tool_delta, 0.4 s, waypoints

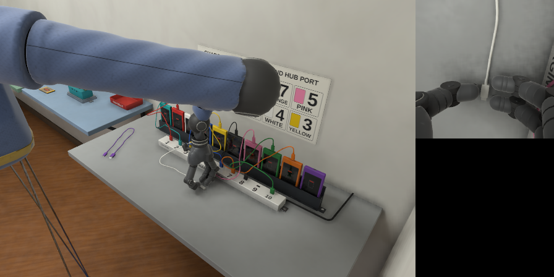R -20 797 902, 2 99 -12, 68 7 73, 15, tips 0 -20 159, 15 18 160, -15 18 160. Base. Camera 1661, 0 54 84, 100 -1 0

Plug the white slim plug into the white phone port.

R503502514499503499500t500500500i500500500m500499499 B500500500
